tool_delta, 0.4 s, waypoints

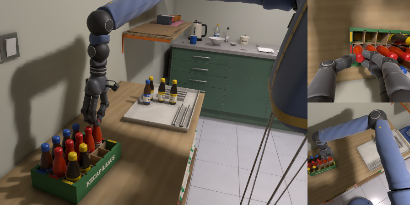R -187 490 951, -2 100 -7, -39 -8 -92, 13, tips 0 -18 176, 15 18 178, -15 18 177. Base. Camera 663, 3 39 92, 100 -7 0

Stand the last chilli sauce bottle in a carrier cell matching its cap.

R501499509500500500502t500498500i500502500m500502500 B500500500
